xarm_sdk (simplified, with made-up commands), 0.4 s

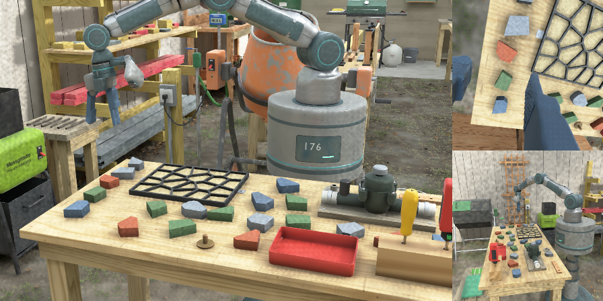R 332 -626 215, 2 14 -99, 20 97 15, 71. Base. Camera 1760 -147 625, -94 -9 -33, -10 100 -1
arm.set_servo_cartesian([331.6, -626.0, 214.8, 171.6, -0.3, 168.3])
arm.set_gripper_position(671)
base.move(0.0, 0.0, 0.0)

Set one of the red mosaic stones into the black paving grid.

arm.set_servo_cartesian([331.1, -626.4, 173.5, 171.7, -0.3, 168.3])
base.move(0.0, -0.2, 0.0)
